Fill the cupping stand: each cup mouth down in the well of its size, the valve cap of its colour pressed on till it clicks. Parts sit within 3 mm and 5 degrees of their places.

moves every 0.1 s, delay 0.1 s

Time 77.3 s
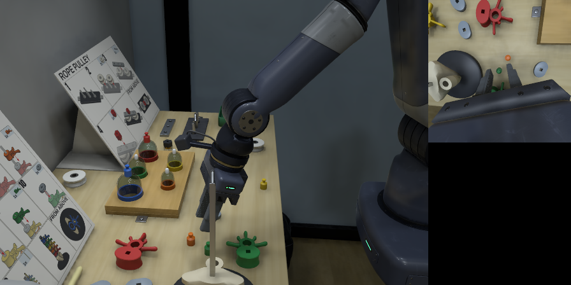C527 R494625404468595493479500598033e568506420

R501503500
hold
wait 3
R500500501
hold
hold
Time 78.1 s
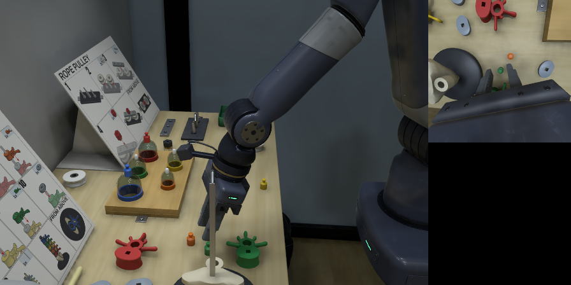C527 R495628403468595493479500598033e566507419

hold
R501506500
R502514500
R503519499
R503519499
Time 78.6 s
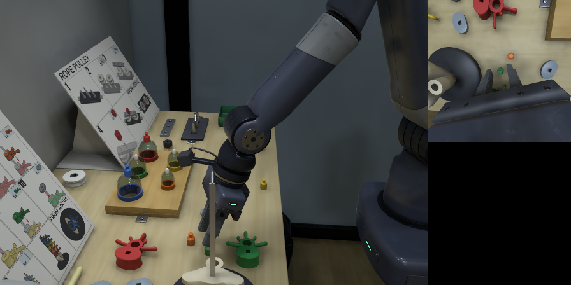C527 R495632403468595493479500598033e564508418

R502517500
R502512501499499500500
R501506501
hold
hold
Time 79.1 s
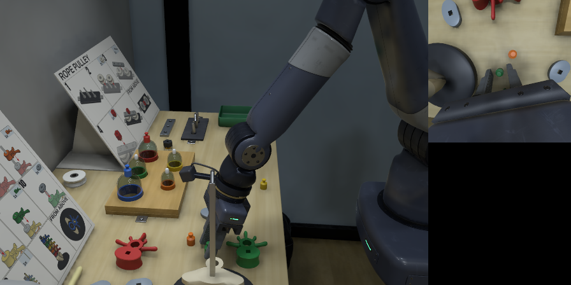C527 R496639403469595492478501598033e558512417

R501499500500500501475
hold
hold
hold
hold
